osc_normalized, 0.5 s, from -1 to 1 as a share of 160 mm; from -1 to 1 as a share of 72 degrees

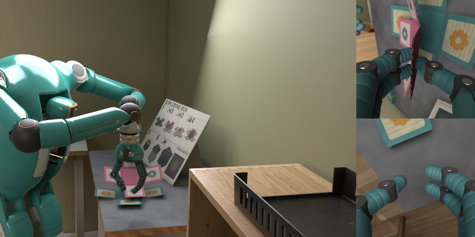R 506 -143 92, 0 1 -100, 98 19 0, 21, tips 0 -20 145, 12 19 147, -12 19 147. L 400 79 117, 37 -59 -71, -38 61 -70, 0, tips 0 7 144, 12 -8 146, -12 -7 146. Base. Camera 1119 -1318 593, -35 91 -20, 93 37 3

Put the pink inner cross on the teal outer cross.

[0.015, 0.022, -0.011, -0.010, 0.003, 0.011, 0.65, 0.000, 0.000, 0.000, 0.000, 0.000, 0.000, 0.000, 0.000, 0.000, -0.061, -0.011, -0.009, -0.002, -0.007, -0.031, 1.00, 0.000, 0.000, 0.000, 0.000, 0.000, 0.000, 0.000, 0.000, 0.000, 0.000, 0.000, 0.000]
